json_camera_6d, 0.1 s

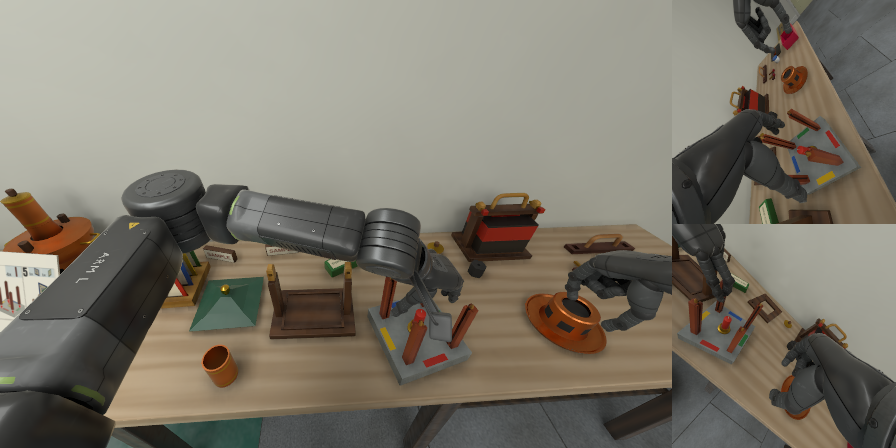R 411 135 410, 1 80 60, -23 -58 78, 25, tips 15 19 124, 15 75 125, 6 43 74, -10 40 66, -21 39 59. L 164 145 471, -2 67 74, -95 21 -22, 96, tips 15 11 123, 23 -104 125, 6 -99 126, -10 -40 66, -21 -39 59. Base. Camera 660, 0 -80 -61
{"right": {"position": [0.411, 0.135, 0.410], "rotation": [-0.972, 0.147, -0.181, -0.233, -0.581, 0.779], "gripper": 0.025, "thumb": [0.015, 0.019, 0.124], "index": [0.015, 0.075, 0.125], "middle": [0.006, 0.043, 0.074], "ring": [-0.010, 0.040, 0.066], "little": [-0.021, 0.039, 0.059]}, "left": {"position": [0.164, 0.145, 0.471], "rotation": [0.302, 0.709, -0.637, -0.953, 0.207, -0.221], "gripper": 0.096, "thumb": [0.015, 0.011, 0.123], "index": [0.023, -0.104, 0.125], "middle": [0.006, -0.099, 0.126], "ring": [-0.010, -0.040, 0.066], "little": [-0.021, -0.039, 0.059]}, "base": [0.000, 0.000, 0.000]}

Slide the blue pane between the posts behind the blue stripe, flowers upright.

{"right": {"position": [0.411, 0.135, 0.410], "rotation": [-0.972, 0.147, -0.181, -0.233, -0.581, 0.780], "gripper": 0.025, "thumb": [0.015, 0.019, 0.124], "index": [0.015, 0.075, 0.125], "middle": [0.006, 0.044, 0.074], "ring": [-0.010, 0.040, 0.066], "little": [-0.021, 0.040, 0.059]}, "left": {"position": [0.164, 0.145, 0.471], "rotation": [0.302, 0.709, -0.637, -0.953, 0.207, -0.221], "gripper": 0.096, "thumb": [0.015, 0.012, 0.123], "index": [0.024, -0.105, 0.124], "middle": [0.006, -0.106, 0.125], "ring": [-0.010, -0.040, 0.065], "little": [-0.022, -0.040, 0.059]}, "base": [0.000, 0.000, 0.000]}
